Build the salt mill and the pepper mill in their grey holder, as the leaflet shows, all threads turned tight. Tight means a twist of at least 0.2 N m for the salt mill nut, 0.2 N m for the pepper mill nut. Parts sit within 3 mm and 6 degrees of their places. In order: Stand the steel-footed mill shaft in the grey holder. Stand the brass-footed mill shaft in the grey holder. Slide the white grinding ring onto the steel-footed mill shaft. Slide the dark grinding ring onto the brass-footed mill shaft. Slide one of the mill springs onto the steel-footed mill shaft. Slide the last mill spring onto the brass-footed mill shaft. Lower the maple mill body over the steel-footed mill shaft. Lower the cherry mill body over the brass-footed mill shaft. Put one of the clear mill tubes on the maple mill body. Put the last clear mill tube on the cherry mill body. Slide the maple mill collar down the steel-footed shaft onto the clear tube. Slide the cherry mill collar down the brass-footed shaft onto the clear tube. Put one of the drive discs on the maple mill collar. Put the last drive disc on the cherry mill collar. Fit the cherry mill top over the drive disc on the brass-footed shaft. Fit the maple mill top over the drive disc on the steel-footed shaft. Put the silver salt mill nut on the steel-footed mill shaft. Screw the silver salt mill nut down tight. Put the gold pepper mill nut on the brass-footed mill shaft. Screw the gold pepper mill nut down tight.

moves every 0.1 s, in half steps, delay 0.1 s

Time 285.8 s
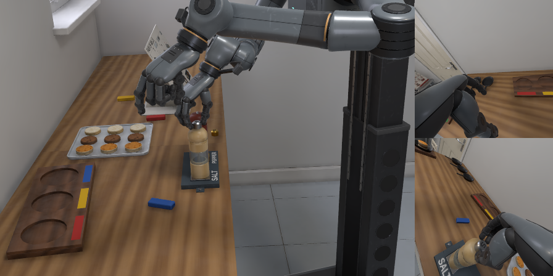C524 R483643599500600501423500437027t516525624i526569625m506569625r486543557e524610701 L470597513488598517577499564046t517496624i527412625m506456575r487460566e584562503

R500500498498392498500
R500500498500392498500r500499501
R500500498500392498500r500499505
R500500498500390498500t500500501
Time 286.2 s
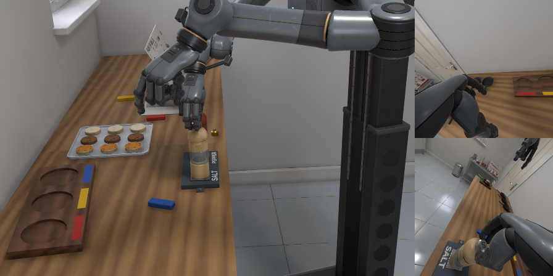C524 R483644599499600501492501400028t516525623i526569625m506569625r487542558e507593709 L470597513488598517577499564046t517496624i527412625m506456575r487460566e584562503

R500498498498390496500r500499505e437440456
R502496496498392496500r500499505
R504496496498392496500r500499504
R504498498500392498500r500499503
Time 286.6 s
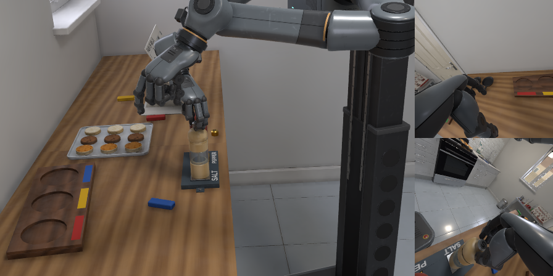C524 R482644599499600500565500424028t516525624i526569625m506569625r487541565e496583697 L470597513488598517577499564046t517496624i527412625m506456575r487460566e584562503

R504498498500390498500
R504498498502390498500
R504498498502394500500
R504498500502408500500
